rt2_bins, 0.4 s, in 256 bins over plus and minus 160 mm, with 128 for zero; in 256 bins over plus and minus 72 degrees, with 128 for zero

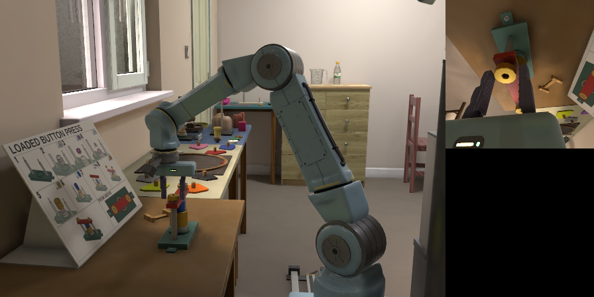R 505 -200 144, 1 0 -100, 100 2 1, 37. Camera 216 930 491, 12 -97 -19, -99 -12 -1

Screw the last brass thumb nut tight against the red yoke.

0 123 139 128 127 128 214 123
